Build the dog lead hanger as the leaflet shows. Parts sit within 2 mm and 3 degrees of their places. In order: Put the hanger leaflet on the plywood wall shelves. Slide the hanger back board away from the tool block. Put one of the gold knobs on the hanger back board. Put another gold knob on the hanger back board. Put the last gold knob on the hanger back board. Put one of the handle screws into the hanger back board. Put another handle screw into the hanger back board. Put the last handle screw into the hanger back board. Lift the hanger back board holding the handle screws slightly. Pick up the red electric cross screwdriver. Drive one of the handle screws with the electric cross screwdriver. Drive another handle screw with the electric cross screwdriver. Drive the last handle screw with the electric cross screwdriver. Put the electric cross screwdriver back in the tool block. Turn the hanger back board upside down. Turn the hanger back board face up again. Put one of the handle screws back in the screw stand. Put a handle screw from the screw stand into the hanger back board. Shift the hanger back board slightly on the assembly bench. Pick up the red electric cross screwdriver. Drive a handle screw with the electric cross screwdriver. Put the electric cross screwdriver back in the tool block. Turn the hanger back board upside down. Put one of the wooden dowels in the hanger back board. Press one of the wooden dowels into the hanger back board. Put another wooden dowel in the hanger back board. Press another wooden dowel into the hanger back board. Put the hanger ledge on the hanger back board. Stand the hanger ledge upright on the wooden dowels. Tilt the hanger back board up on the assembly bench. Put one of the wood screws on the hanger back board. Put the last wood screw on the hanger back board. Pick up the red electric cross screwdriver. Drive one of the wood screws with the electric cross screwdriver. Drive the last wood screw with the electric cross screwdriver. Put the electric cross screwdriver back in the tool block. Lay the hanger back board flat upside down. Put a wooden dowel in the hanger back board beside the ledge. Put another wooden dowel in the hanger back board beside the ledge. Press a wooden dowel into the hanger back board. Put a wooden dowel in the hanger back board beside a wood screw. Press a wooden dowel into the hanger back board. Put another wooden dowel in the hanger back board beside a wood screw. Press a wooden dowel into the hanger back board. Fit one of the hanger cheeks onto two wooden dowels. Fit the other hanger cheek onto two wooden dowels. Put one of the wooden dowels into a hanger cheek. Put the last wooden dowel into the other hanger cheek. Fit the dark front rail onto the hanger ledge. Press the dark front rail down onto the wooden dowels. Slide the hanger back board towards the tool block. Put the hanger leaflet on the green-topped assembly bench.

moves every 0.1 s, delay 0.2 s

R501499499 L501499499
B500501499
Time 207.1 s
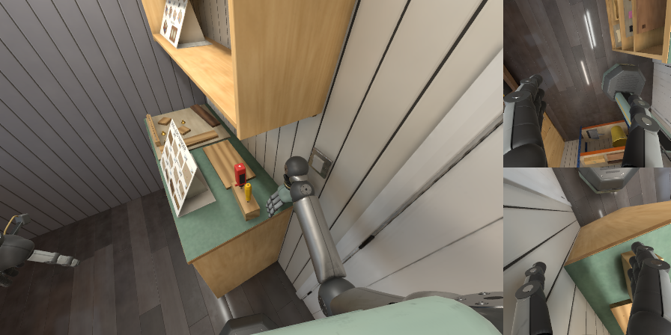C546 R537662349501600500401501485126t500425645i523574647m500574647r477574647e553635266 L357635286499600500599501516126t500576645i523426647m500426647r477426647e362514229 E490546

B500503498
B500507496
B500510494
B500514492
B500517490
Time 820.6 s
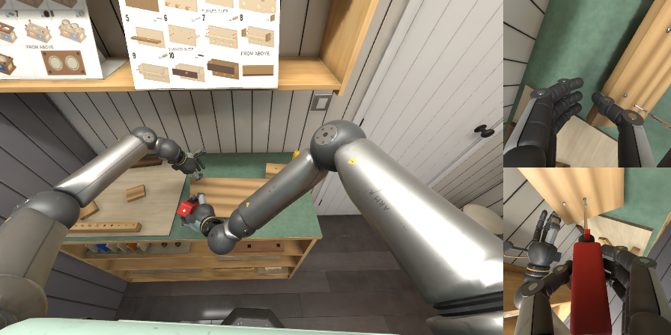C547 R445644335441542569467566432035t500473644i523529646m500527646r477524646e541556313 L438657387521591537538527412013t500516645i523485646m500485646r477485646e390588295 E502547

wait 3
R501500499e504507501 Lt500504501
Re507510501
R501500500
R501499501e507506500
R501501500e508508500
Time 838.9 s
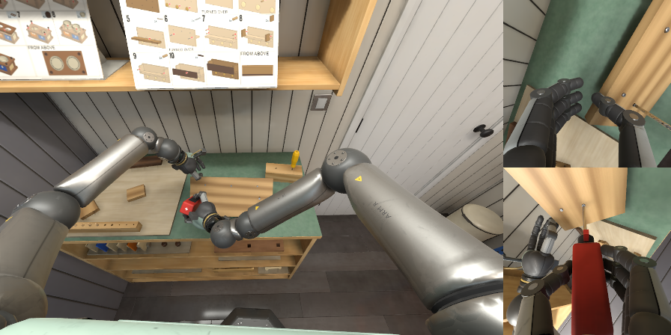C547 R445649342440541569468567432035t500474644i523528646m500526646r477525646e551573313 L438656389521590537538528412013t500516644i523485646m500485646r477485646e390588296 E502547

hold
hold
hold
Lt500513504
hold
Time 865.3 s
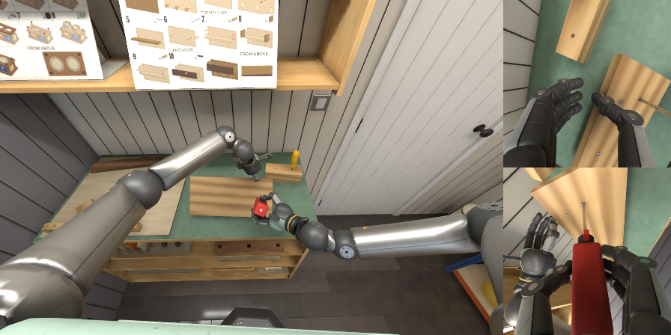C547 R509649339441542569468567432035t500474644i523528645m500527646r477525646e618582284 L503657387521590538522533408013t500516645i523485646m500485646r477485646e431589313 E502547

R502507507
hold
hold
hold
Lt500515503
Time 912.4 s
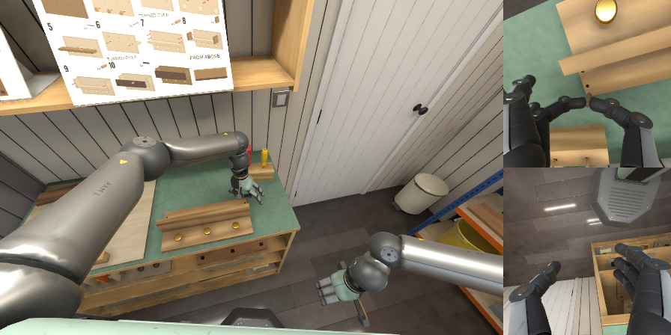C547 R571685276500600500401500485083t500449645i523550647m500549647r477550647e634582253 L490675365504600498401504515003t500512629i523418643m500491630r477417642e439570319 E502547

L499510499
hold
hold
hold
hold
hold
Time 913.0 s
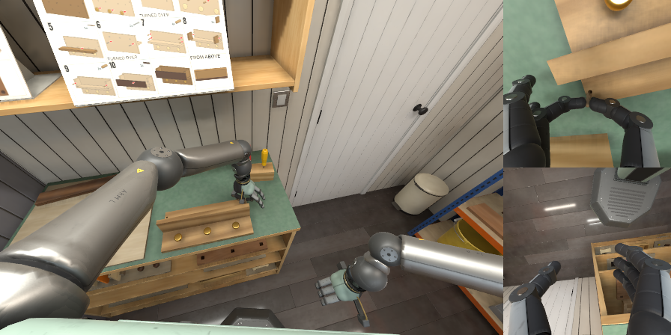C547 R571684276500600500401500485083t500449645i523550647m500549647r477550647e634582253 L491683366504600499401504514003t500512629i523418643m500491630r477417642e446576317 E502547

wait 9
L497499498
L496499498
hold
hold
L499503498
L499506499
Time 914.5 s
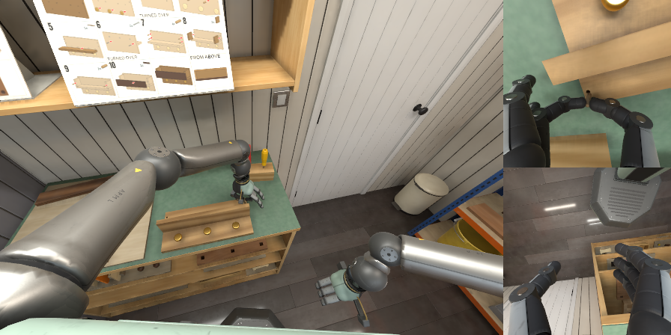C547 R571684276500600500401500485083t500449645i523550647m500549647r477550647e634582253 L490683366504600499401504514003t500512629i523418643m500491630r477417642e445576317 E502547

L499505499
L499503500
L498502499m500505497r500501501
L498502499
L498502500
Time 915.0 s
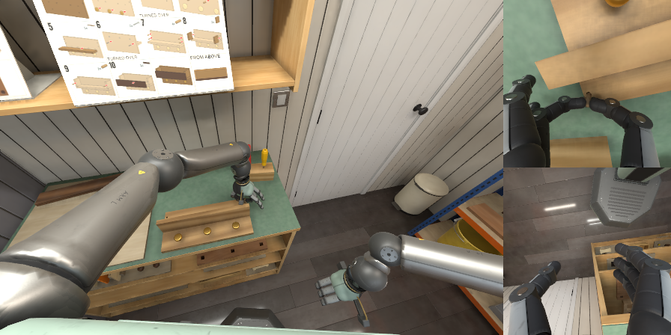C547 R571684276500600500401500485083t500449645i523550647m500549647r477550647e634582253 L490685366504600499401504514003t500512629i523418643m500491630r477417642e446577317 E502547

L499502500
L499504499
L499505498
hold
hold
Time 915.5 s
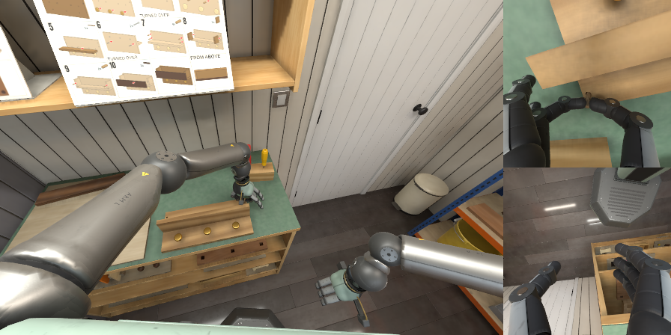C547 R571684276500600500401500485083t500449645i523550647m500549647r477550647e634582253 L490686367504600499401504514002t500512628i523418643m500492630r477418643e448578317 E502547

Li500499500m500501500r500499499
R499499499 Li500498500m500501500r500498499
Lt500498501i500480486m500500502r500479486
Lt500496501m500501502
hold
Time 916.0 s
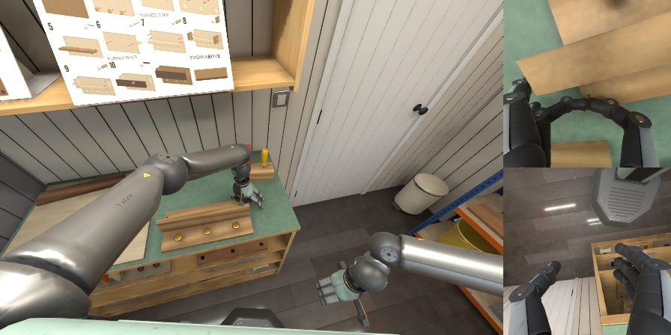C547 R571684276500600500401500485083t500449645i523550647m500549647r477550647e634582253 L490687367504600499401504514000t500510628i523417642m500495628r477418643e448579316 E502547

Lt500499499i500494496m500502499r500495496
Lt500497498i500500501m500506497r500502501
Li500505504r500506505
Lt500498499i500506505m500503499r500506505
Li500506505m500503499r500506505
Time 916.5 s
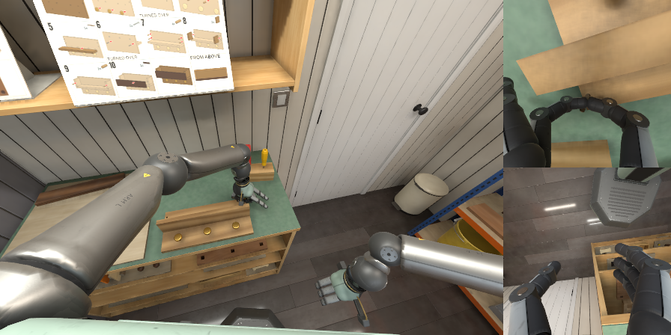C547 R571684276500600500401500485083t500449645i523550647m500549647r477550647e634582253 L490687367504600499401504514000t500509629i523398629m500494630r477399631e448579316 E502547

L499498498i500506504r500504503
L499495499i500505504m500502498r500502501
L498492499
L499494498t500499498i500502501r500501501
L499497498i500501500r500502502
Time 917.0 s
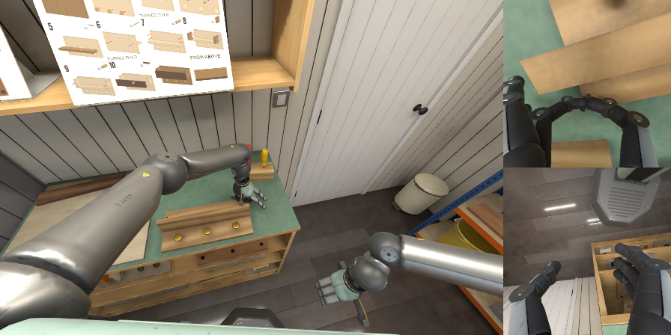C547 R571684276500600500401500485083t500449645i523550647m500549647r477550647e634582253 L490687367504600499401504514000t500509629i523406636m500495631r477406637e448578316 E502547

Lr500503502
Lt500499499i500501500r500499499
L499498498i500500501m500502499r500496497
L498493498t500502500i500497498m500498500r500494495
L498488499t500507500i500492494m500491501r500493494
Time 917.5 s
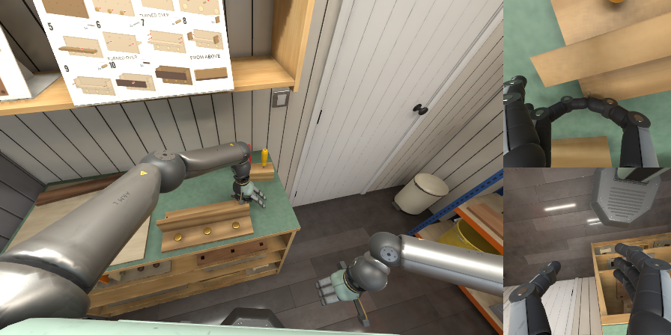C547 R571684276500600500401500485083t500449645i523550647m500549647r477550647e634582253 L490685367504600499401504514000t500509628i523409638m500495630r477409638e447577317 E502547

L498487499t500510501i500491492m500488501r500493494
L499489499i500489491r500494495
Lt500505500
Lt500502500m500498500
Li500498498
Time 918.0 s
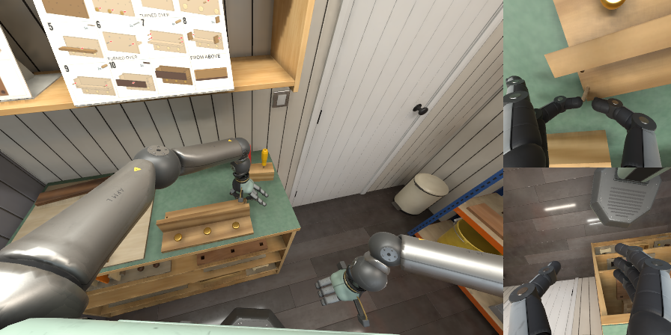C547 R571684276500600500401500485083t500449645i523550647m500549647r477550647e635582253 L490681367504600499401504514015t500517629i523403634m500485631r477399630e445575318 E502547

hold
hold
Li500498498
hold
hold
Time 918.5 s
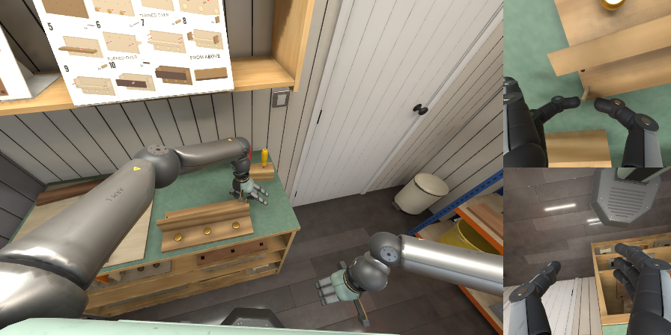C547 R571684276500600500401500485083t500449645i523550647m500549647r477550647e634582253 L490680367504600499401504514019t500519629i523399631m500483631r477398629e445575318 E502547

hold
L500500499500504500500
L500501500500508500500
L501503500501511500500
L501504501501513500500
L502504501500514500500
L502503501500514500500
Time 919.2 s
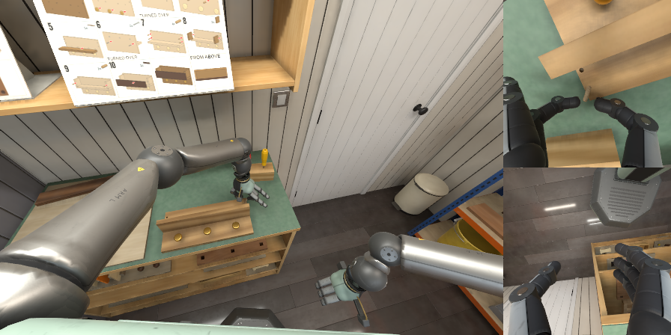C547 R571684276500600500401500485083t500449645i523550647m500549647r477550647e634582253 L491682367503600499404503527019t500519629i523399631m500483631r477398629e446575318 E502547

L501503500500512500500
L500503500500509499500
L499504500
L499506499500502500500
L499507498
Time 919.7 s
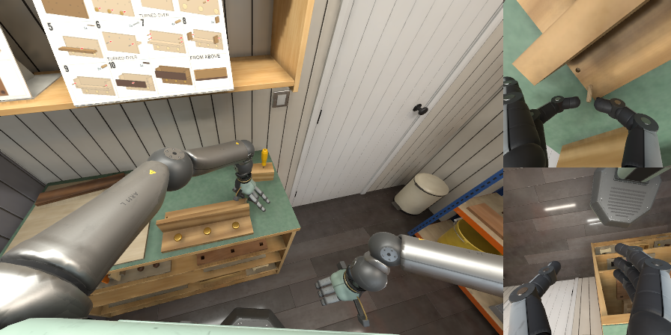C547 R571684276500600500401500485083t500449645i523550647m500549647r477550647e634582253 L492684369503600498411504546019t500519629i523399631m500483631r477398629e452575317 E502547

L499506498
L499503498
hold
hold
hold
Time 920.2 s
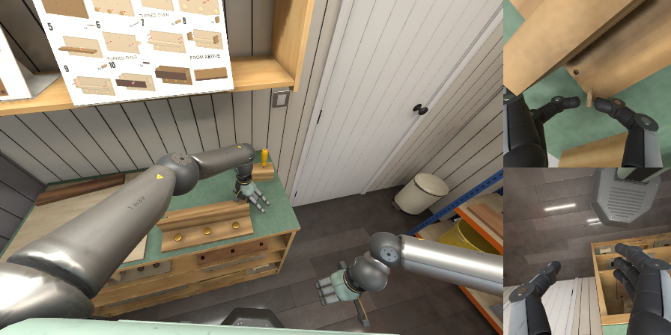C547 R571684276500600500401500485083t500449645i523550647m500549647r477550647e634582253 L492687369503600498412504548019t500519629i523399631m500483631r477398629e455578315 E502547

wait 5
L498500499
L498501500
L499501500501499500500
hold
hold
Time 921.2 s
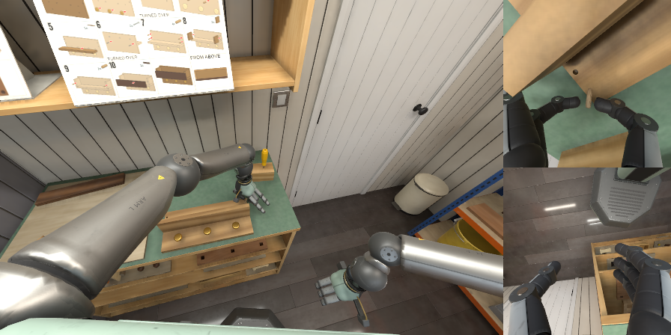C547 R571684276500600500401500485083t500449645i523550647m500549647r477550647e634582253 L492688369503600498412504548019t500519629i523399631m500483631r477398629e456579315 E502547

L498499498
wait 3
Lt500496500i500498498m500504500
Lt500495500m500505500
Lt500495500m500505500
Lt500496500m500505500
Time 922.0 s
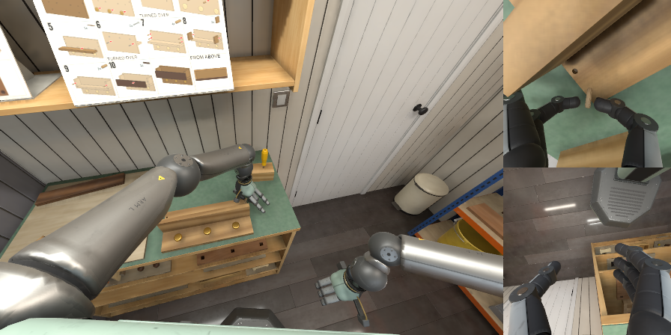C547 R571684276500600500401500485083t500449645i523550647m500549647r477550647e634582253 L492688369503600499412503547017t500518629i523399631m500483631r477398629e456579315 E502547

Lt500497500m500505500
Lt500497500m500505500
Lt500499500m500505500
Lt500499498i500498498m500502498
Lt500498497i500501501m500505496r500505504
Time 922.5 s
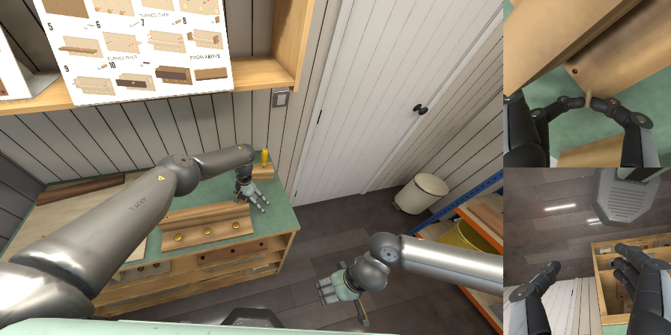C547 R571684276500600500401500485083t500449645i523550647m500549647r477550647e634582253 L492688369503600499412503547006t500513629i523400631m500490631r477398629e456579315 E502547

Li500504503r500506505
Lt500496498i500505504r500506505
Li500506504m500505498r500506505
Li500507505r500506505
Lt500497499i500507505r500507505
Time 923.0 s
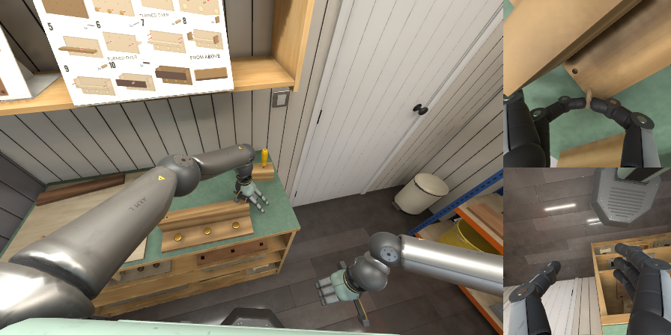C547 R571684276500600500401500485083t500449645i523550647m500549647r477550647e634582253 L492688369503600499412503547004t500513628i523404634m500492630r477403634e456579315 E502547

Li500507504r500506504
hold
Lr500503502
Li500504502r500503502
hold
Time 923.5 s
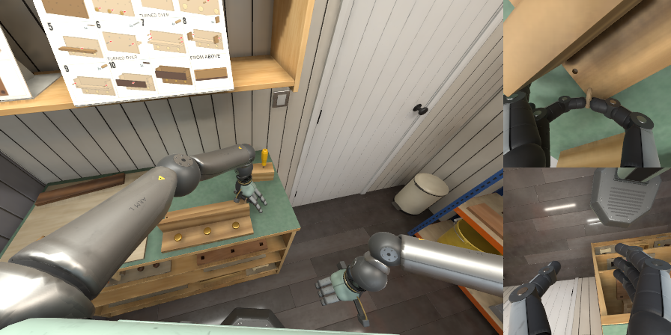C547 R571684276500600500401500485083t500449645i523550647m500549647r477550647e634582253 L492688369503600499412503547004t500513629i523414641m500492630r477412640e456579315 E502547

hold
L498498498500499499500
L498498497500497499500
L497498497500494500500
L497498496500493500500
L497498496500493500500
L497498496500493500500
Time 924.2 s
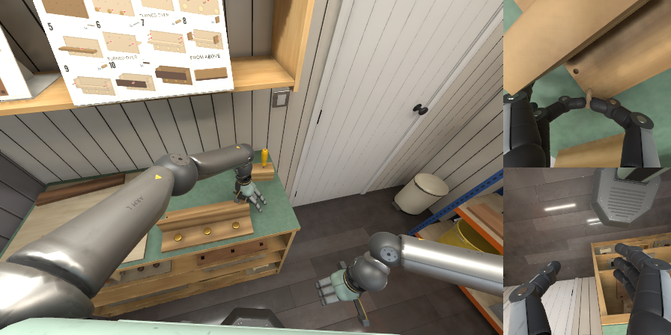C547 R571684276500600500401500485083t500449645i523550647m500549647r477550647e634582253 L492688369504600499410504543004t500513629i523417643m500492630r477414642e454579315 E502547

L498498496500494500500
L498498497500495500500
L498499497
hold
L499499498
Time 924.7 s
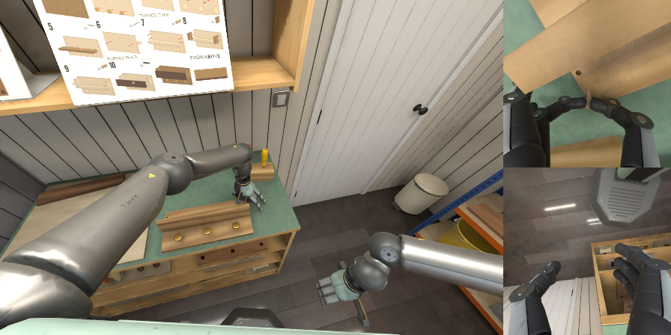C547 R571684276500600500401500485083t500449645i523550647m500549647r477550647e634582253 L491687368504600499405504532003t500513629i523417643m500492630r477414642e451578316 E502547

hold
Lt500498499i500499499m500503498r500499499
Li500496498m500503499r500497498
Li500494497
Li500494497
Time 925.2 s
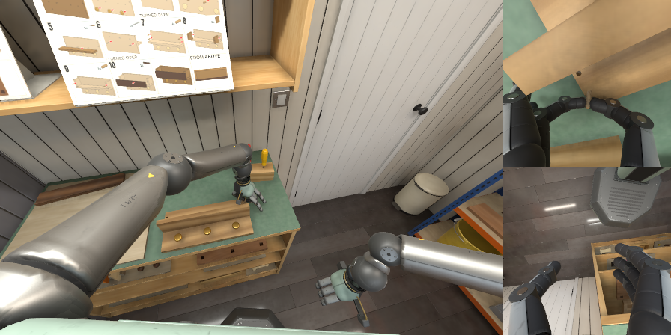C547 R571684276500600500401500485083t500449645i523550647m500549647r477550647e634582253 L491687368504600499405504531003t500513629i523417643m500492630r477414642e451579316 E502547

Lr500498498
hold
hold
L498499497500498500500
L498499497500496500500i500499499m500504498
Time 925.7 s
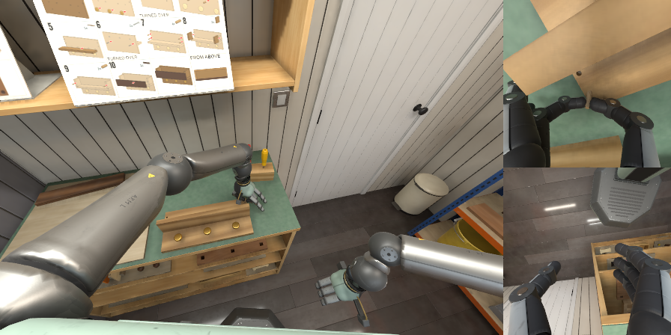C547 R571684276500600500401500485083t500449645i523550647m500549647r477550647e634582253 L491687368504600499405504531004t500513629i523411639m500491631r477411639e451579316 E502547

L498499496500494500500
L498498496500494500500r500499500
L497499497500494499500
L497499497500495499500
L497499497500497500500
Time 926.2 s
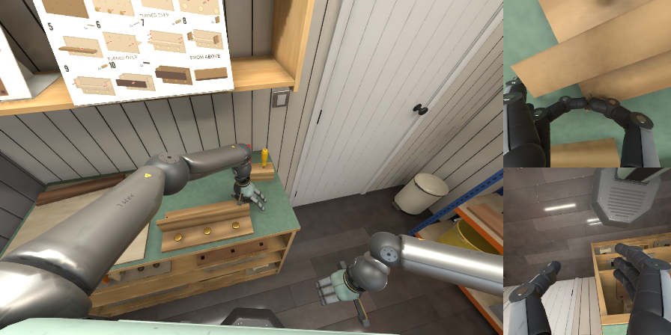C547 R571684276500600500401500485083t500449645i523550647m500549647r477550647e634582253 L491687367504600499403504523002t500512628i523410639m500493630r477409638e449579316 E502547

hold
Lt500498500
hold
hold
Lm500502500
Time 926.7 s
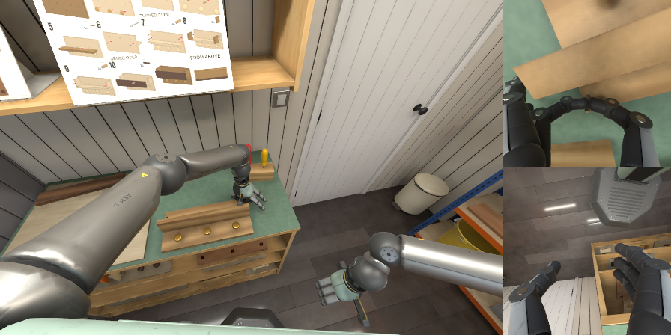C547 R571684276500600500401500485083t500449645i523550647m500549647r477550647e634582253 L490687367504600499402504519000t500511628i523410638m500494629r477409638e447579316 E502547

hold
hold
Lt500498499
Lm500502499
Lm500503499r500501500
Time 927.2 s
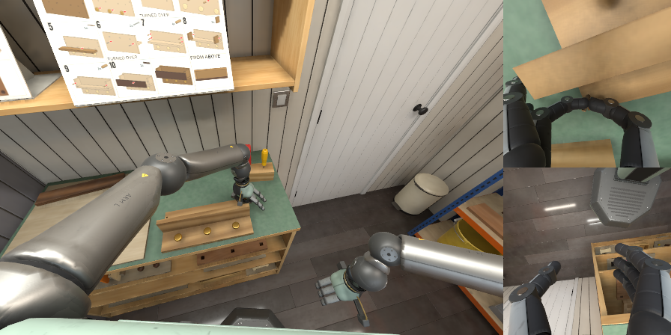C547 R571684276500600500401500485083t500449645i523550647m500549647r477550647e634582253 L490687367504600499402504519000t500511628i523410638m500495630r477409638e447579316 E502547

Lt500498499i500502501m500503498r500502501
Lt500497499i500504502m500504498r500503502
Lt500498499i500505503m500503498r500505503
Li500501501m500502499r500502501
Li500498499r500499499
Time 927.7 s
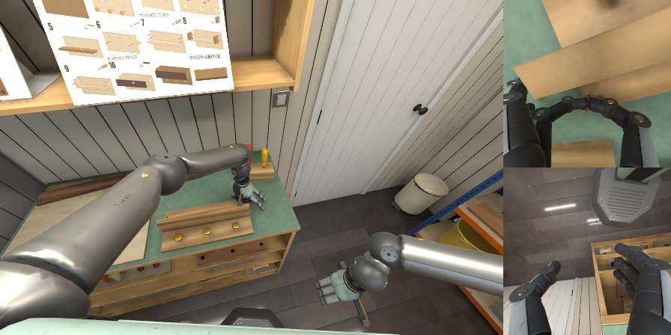C547 R571684276500600500401500485083t500449645i523550647m500549647r477550647e634582253 L490687367504600499402504519000t500510628i523412640m500496630r477411640e447579316 E502547

Li500497498r500497498
Li500497498r500497498
hold
Lt500499499m500501499r500498499
hold
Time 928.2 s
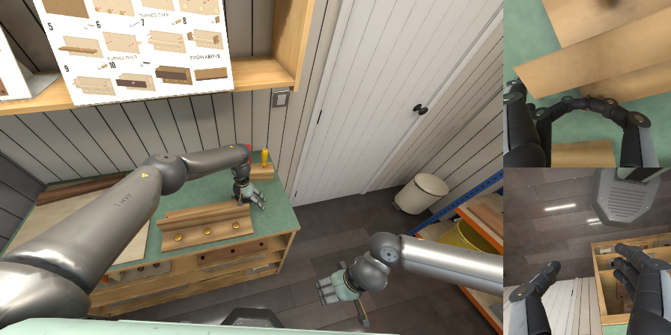C547 R571684276500600500401500485083t500449645i523550647m500549647r477550647e634582253 L490687367504600499402504519000t500510628i523411639m500495630r477411639e447579316 E502547

hold
Li500499500m500502499
Lt500499500
hold
hold
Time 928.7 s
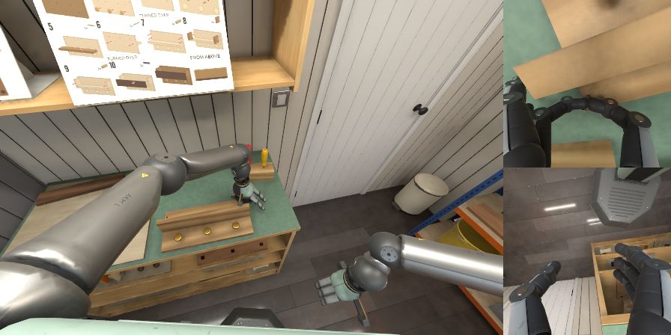C547 R571684276500600500401500485083t500449645i523550647m500549647r477550647e634582253 L490687366504600499402504519000t500510628i523409638m500495630r477409638e447579316 E502547

Li500500499
Li500499499
Li500500499
hold
hold
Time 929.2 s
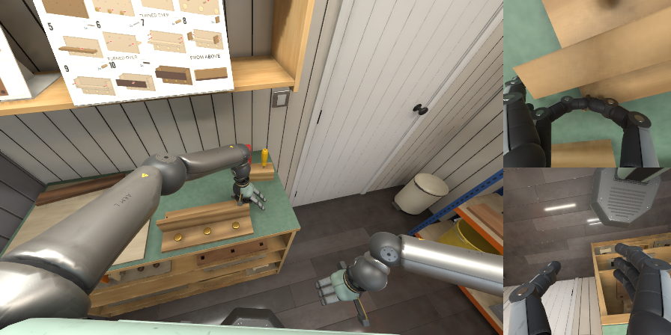C547 R571684276500600500401500485083t500449645i523550647m500549647r477550647e634582253 L490687367504600499402504519000t500510628i523409638m500495630r477409638e447579316 E502547

hold
hold
L499498498i500499500
L499496498t500502500i500497498m500498500r500496497
L499496499t500506500i500493496m500492501r500491493
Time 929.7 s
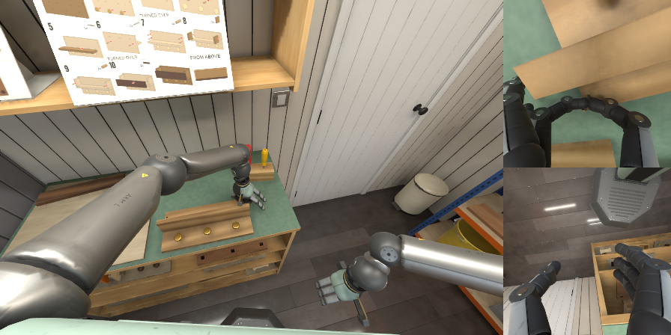C547 R571684276500600500401500485083t500449645i523550647m500549647r477550647e634582253 L490687366504600499402504519000t500510628i523410638m500495630r477409638e447579316 E502547

Lt500509501i500491494m500489501r500489491
Li500492493m500490501
Lt500505500
Lt500502500
Li500496496
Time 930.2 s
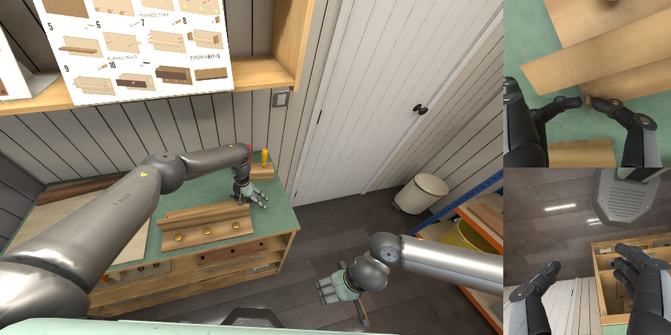C547 R571684276500600500401500485083t500449645i523550647m500549647r477550647e634582253 L490686367504600499402504519015t500517629i523400632m500485631r477399630e447578316 E502547

Li500496496
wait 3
Li500496496
hold
hold
Lt500499499m500502499
Lt500497499i500497498m500505498r500501501
L499496498t500499500i500495496m500501500r500499500
L499491498t500498499i500497497m500503499r500501501
L499490499t500500501i500497497m500499501r500499500
L501493498
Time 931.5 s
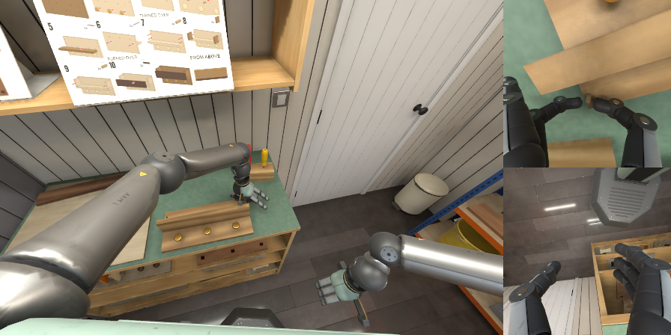C547 R571684276500600500401500485083t500449645i523550647m500549647r477550647e634582253 L490685366504600499402504519014t500517628i523399631m500486630r477397629e447578316 E502547

L504496497i500497498
L507498497
L506500498t500499500i500497497
L504502498
L501505498i500499499
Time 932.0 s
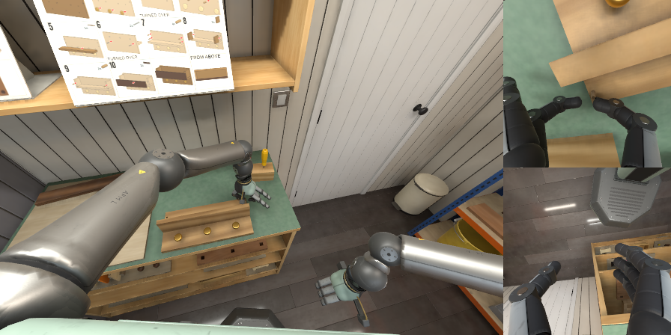C547 R571684276500600500401500485083t500449645i523550647m500549647r477550647e635582253 L492683366504600499402504519015t500517629i523399631m500485631r477397629e447577317 E502547

L499508498
L498509498
L499510498
L500510498t500501502
L501509498
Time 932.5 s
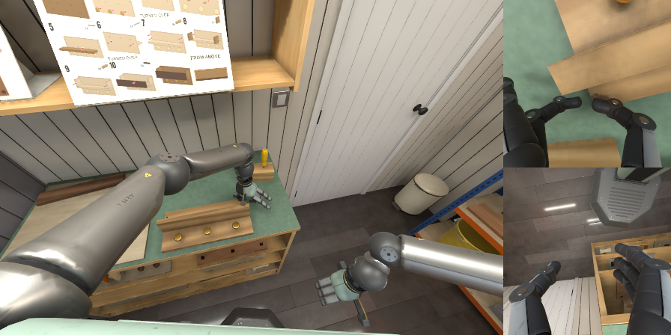C547 R571684276500600500401500485083t500449645i523550647m500549647r477550647e635582253 L493686366504600499402504519012t500515627i523397629m500485631r477397629e450579316 E502547

Lt500504505
hold
Lt500504506
L501501498t500506508m500499500
L501490498t500507508
L498478496t500507507
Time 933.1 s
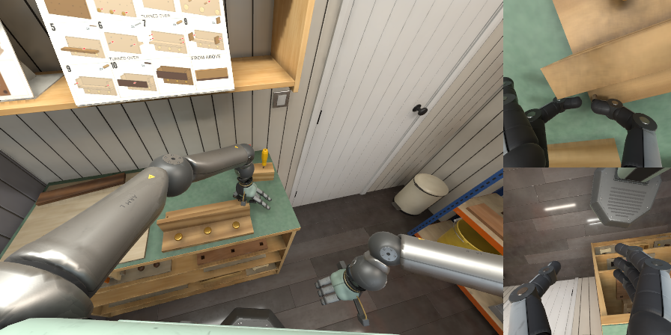C547 R571685277500600500401500485083t500449645i523550647m500549647r477550647e635582254 L493687367503600500402503519012t500515625i523397629m500485631r477397629e452580316 E502547

L493468493500502499500t500503502e474478509
L486461487500504500500t500499498
L480457482500505500500t500497497
L472460479500507500500t500497497
L463468477500509500500
